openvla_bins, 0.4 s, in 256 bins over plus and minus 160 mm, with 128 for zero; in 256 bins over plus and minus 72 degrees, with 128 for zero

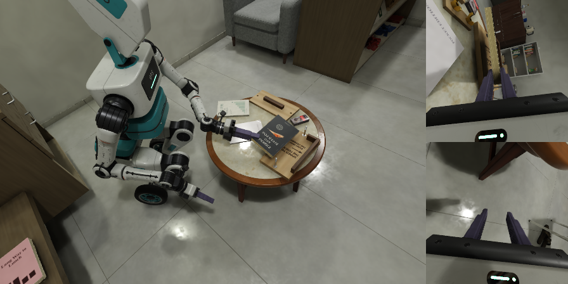R -26 290 1126, 68 49 54, 60 4 -80, 50. L 214 -22 1090, 96 26 -11, 3 -49 -87, 17. Base. Camera 1364, -14 -62 -77

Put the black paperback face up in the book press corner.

128 128 128 128 128 128 99 131 132 129 128 126 127 0 128 128 128
